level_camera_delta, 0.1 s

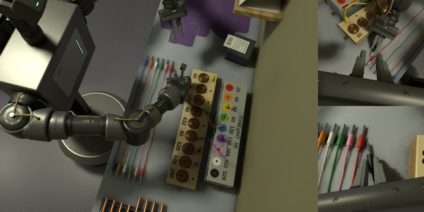R 88 1121 586, -7 74 67, 99 0 10, 13. L 83 926 694, 24 74 -63, -94 0 -35, 22. Base. Camera 1138, 0 93 36, 100 0 0

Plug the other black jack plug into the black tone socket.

R504461489497498495488 L501500500 B500500500
